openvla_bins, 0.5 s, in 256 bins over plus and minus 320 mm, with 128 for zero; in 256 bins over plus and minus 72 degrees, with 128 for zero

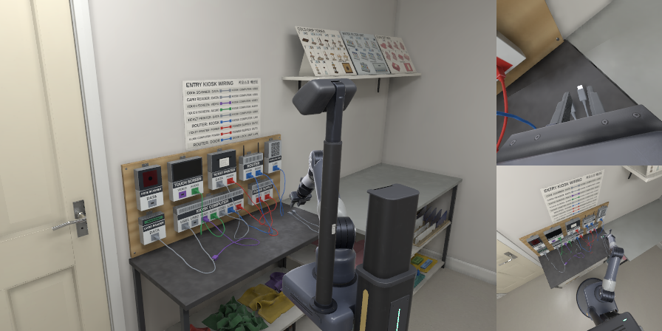R 268 223 2048, -20 57 80, 95 -8 29, 32. Base. Camera 820, 0 -96 -27

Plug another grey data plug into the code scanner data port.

128 136 132 128 125 127 59 128 128 128
